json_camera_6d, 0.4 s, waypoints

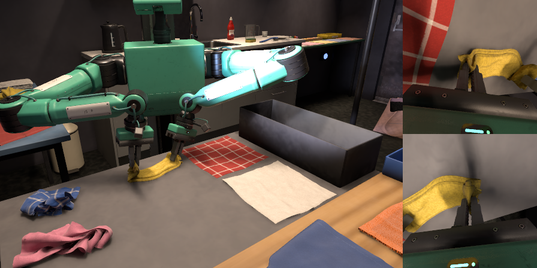R -223 96 994, -10 93 36, -88 9 -47, 6. L -99 89 1095, -29 96 6, -62 -14 -77, 6. Base. Camera 534, -2 -92 -40
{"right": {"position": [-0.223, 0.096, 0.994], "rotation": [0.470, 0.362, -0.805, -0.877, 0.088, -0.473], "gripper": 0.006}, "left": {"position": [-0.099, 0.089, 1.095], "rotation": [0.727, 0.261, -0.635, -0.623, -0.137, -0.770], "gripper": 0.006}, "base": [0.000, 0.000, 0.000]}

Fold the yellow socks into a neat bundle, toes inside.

{"right": {"position": [-0.203, 0.110, 1.009], "rotation": [0.544, 0.339, -0.767, -0.829, 0.079, -0.553], "gripper": 0.006}, "left": {"position": [-0.097, 0.089, 1.095], "rotation": [0.700, 0.274, -0.660, -0.626, -0.208, -0.751], "gripper": 0.006}, "base": [0.000, 0.000, 0.000]}
